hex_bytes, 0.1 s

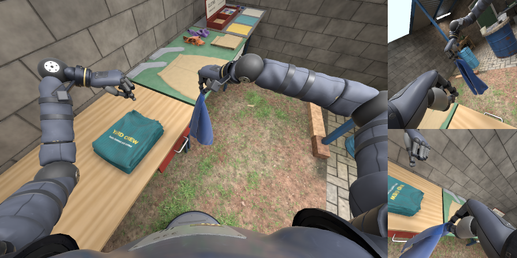R 35 394 463, -17 97 19, -63 -26 73, 0, tips 13 39 125, 17 51 126, 6 45 63, -10 43 56, -22 42 51. L -235 394 424, 40 91 12, -87 42 -25, 0, tips 10 -45 121, 22 -49 125, 6 -43 68, -10 -41 61, -21 -40 55. Base. Head -5 55. Camera 1596, 0 82 57, 100 0 0

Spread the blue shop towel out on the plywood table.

800800800800800800FFF8008008008008008008008008008008008008008008007FF8047FA800800800FFF8008008008008008008008008008008008008008008008008008CA800800
